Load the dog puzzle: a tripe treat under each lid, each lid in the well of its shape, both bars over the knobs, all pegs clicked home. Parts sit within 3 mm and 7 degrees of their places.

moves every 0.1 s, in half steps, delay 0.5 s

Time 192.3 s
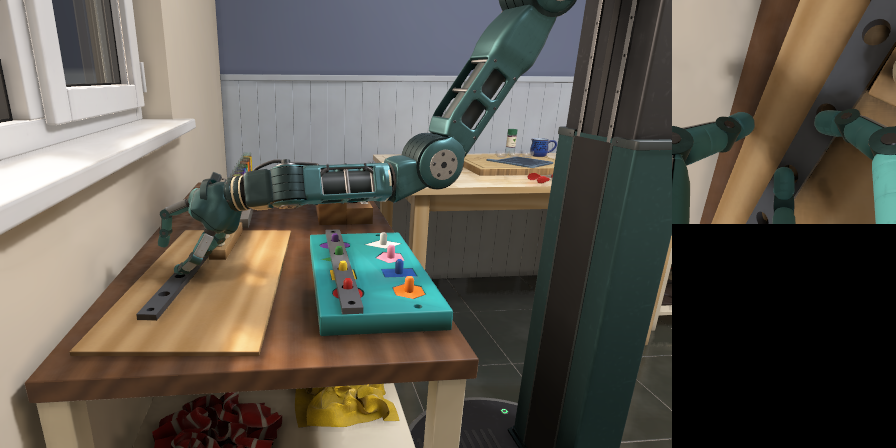C518 R432574443438578510577563489057t500464652i533519654m469518652e545533454

R506502500497492463500
R506502500497492463500
R504502498497492463500
R503502500496492465500
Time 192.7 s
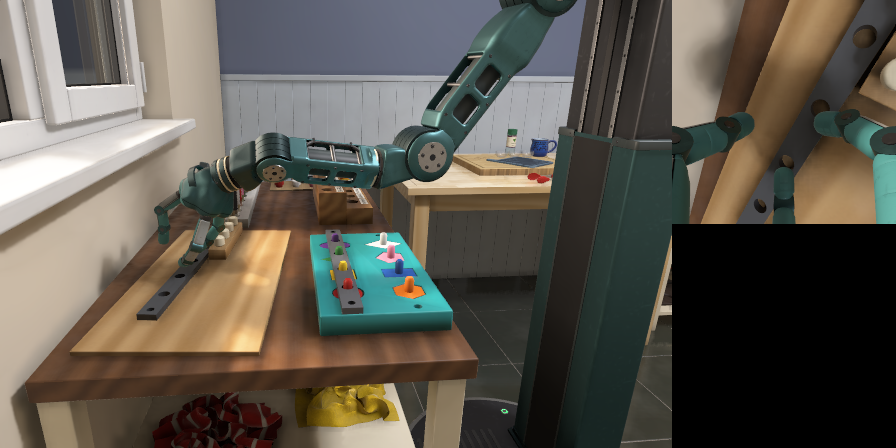C518 R434572443458591507590542492056t500464652i532518653m469518652e538528454

R503500500496494471500
R503500500497496479500
R502500501498498490500
R502500501500498497500
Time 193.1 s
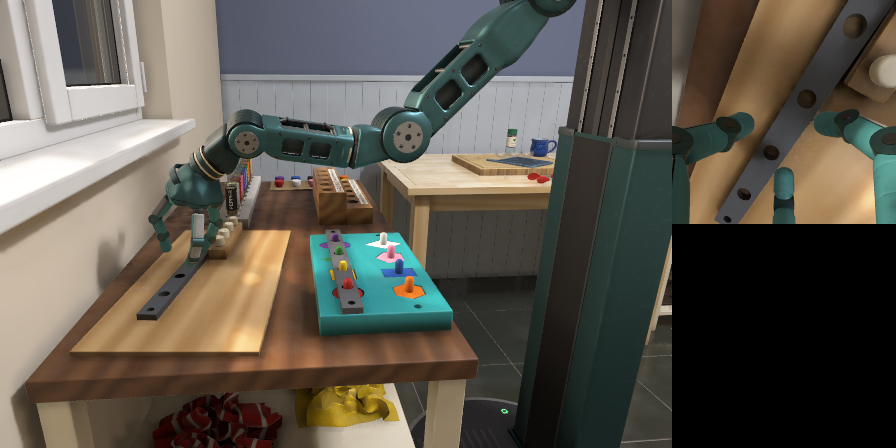C518 R435573443484599503599516497056t500464652i532518653m469518652e527518454

hold
hold
R499508502500504500500
R497516503500508500500
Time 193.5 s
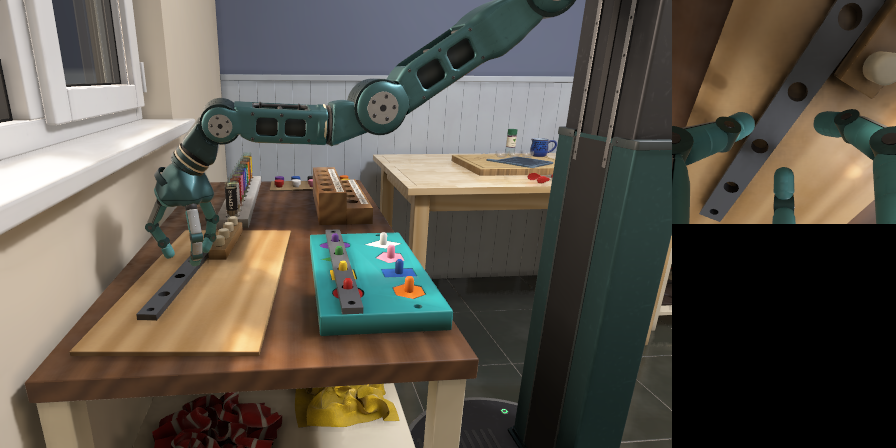C518 R436573443500600500600500500056t500464652i532518653m469518652e519510454

R496524502499508502500
R499532502499506502500
R499530502500504500500
R497522500
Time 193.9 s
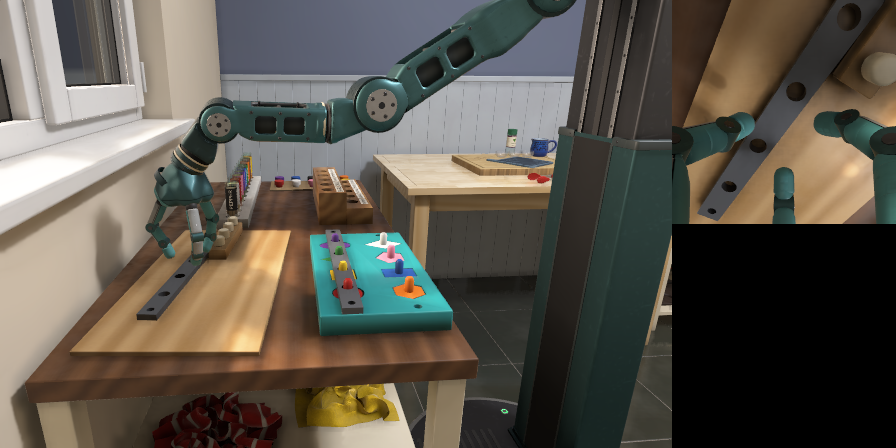C518 R437573443501600500600499500056t500464652i532518653m469518652e519508454

R500512500
hold
hold
Rt500502500i498499500m502499500
